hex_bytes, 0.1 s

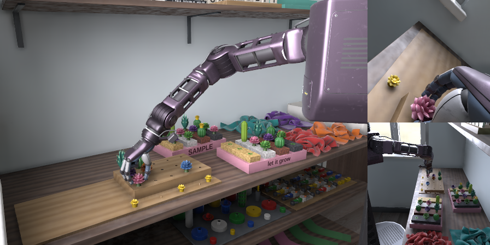R -143 386 819, 0 100 -1, -91 0 -42, 32, tips 13 16 104, 20 60 105, 6 61 105, -8 34 53, -17 33 48. Base. Camera 1227, -1 26 97, 100 2 0

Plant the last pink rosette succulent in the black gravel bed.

800800800800800800CA58008008008008008008008008008017FF7ED800800800800800800
